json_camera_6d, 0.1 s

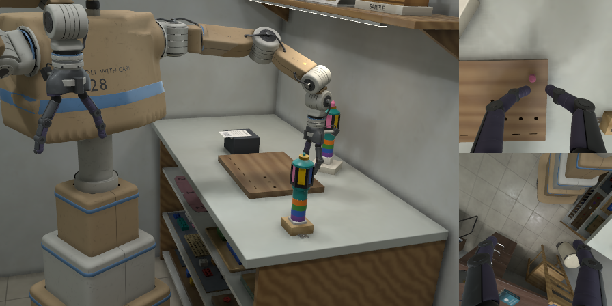R -324 -29 1071, -5 94 34, 66 -22 72, 126, tips 0 -74 146, 0 74 147. L 274 49 1747, -5 94 33, 32 32 -89, 24, tips 0 25 145, 0 -16 145. Base. Camera 701, 5 -94 -34
{"right": {"position": [-0.324, -0.029, 1.071], "rotation": [-0.750, -0.256, 0.610, 0.660, -0.222, 0.717], "gripper": 0.126, "thumb": [0.000, -0.074, 0.146], "index": [0.000, 0.074, 0.147]}, "left": {"position": [0.274, 0.049, 1.747], "rotation": [0.946, -0.064, 0.318, 0.321, 0.325, -0.890], "gripper": 0.024, "thumb": [0.000, 0.025, 0.145], "index": [0.000, -0.016, 0.145]}, "base": [0.000, 0.000, 0.000]}

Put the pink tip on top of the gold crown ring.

{"right": {"position": [-0.324, -0.029, 1.071], "rotation": [-0.749, -0.257, 0.611, 0.661, -0.222, 0.717], "gripper": 0.126, "thumb": [0.000, -0.074, 0.146], "index": [0.000, 0.074, 0.147]}, "left": {"position": [0.276, 0.053, 1.756], "rotation": [0.946, -0.065, 0.316, 0.319, 0.330, -0.888], "gripper": 0.014, "thumb": [0.000, 0.017, 0.144], "index": [0.000, -0.010, 0.143]}, "base": [0.000, 0.000, 0.000]}
